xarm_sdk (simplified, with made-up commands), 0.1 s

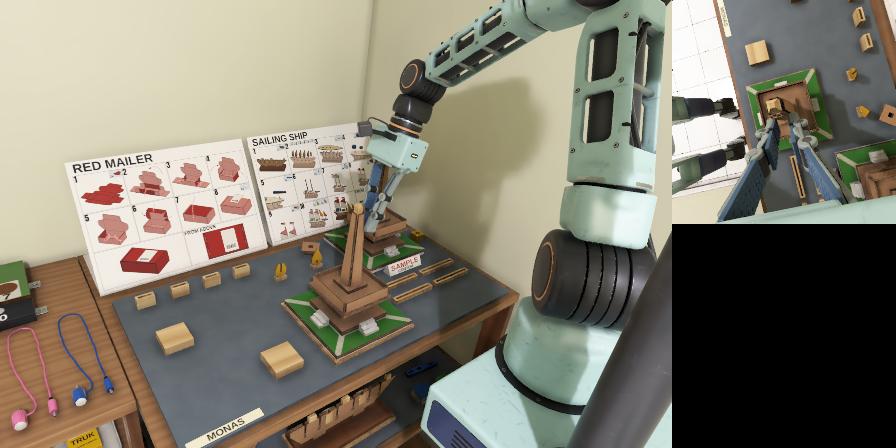R 459 -30 246, 0 34 -94, 100 0 0, 15. Base. Camera -141 525 674, 69 -55 -48, -59 -81 8
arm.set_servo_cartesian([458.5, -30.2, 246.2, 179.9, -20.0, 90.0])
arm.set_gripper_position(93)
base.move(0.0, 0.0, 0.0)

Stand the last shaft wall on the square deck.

arm.set_servo_cartesian([458.5, -30.2, 240.2, 179.9, -20.0, 89.8])
arm.set_gripper_position(70)
base.move(0.0, 0.1, 0.0)
